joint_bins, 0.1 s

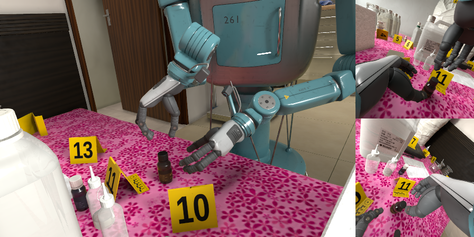R joints 28 -10 -25 109 -49 -115 76, 491 -171 136, 0 0 -100, 29 -96 0, 36, tips 15 21 124, 21 73 125, 4 73 125. L joints 31 13 -62 90 -30 -24 121, 484 -107 76, 11 -86 -50, -99 -13 0, 58, tips 15 -10 125, 21 -83 126, 4 -83 125. Torso joints 81. Camera 948 65 363, -86 -36 -35, -35 93 -9

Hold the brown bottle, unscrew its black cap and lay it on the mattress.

128 128 128 128 128 128 128 96 128 128 128 128 128 128 128 128 128 131 125 123 121 120 128 139 144 128 127 128 128 127 128 128 127 128 128
